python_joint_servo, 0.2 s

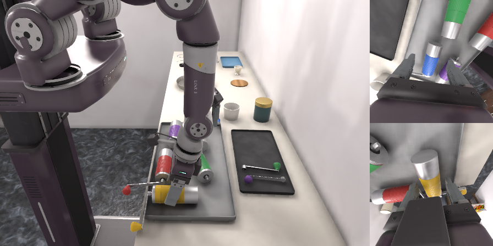R joints 5 52 35 93 -5 17 0, 313 -216 46, -30 0 -95, 1 -100 0, 70. L joints -24 42 35 89 1 14 129, 396 40 100, -1 0 -100, -96 -28 1, 79. Torso joints 837. Base. Camera 372 -751 576, -4 86 -51, 100 4 -1
right.servo_j([0.083, 0.907, 0.616, 1.623, -0.089, 0.298, -0.005])
right.gripper.move(0.070)
left.servo_j([-0.416, 0.732, 0.619, 1.547, 0.013, 0.251, 2.258])
left.gripper.move(0.079)
torso.move(0.837)
base.move(0.000, 0.000, 0.000)

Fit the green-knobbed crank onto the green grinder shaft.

right.servo_j([0.093, 0.823, 0.602, 1.676, -0.059, 0.333, 0.035])
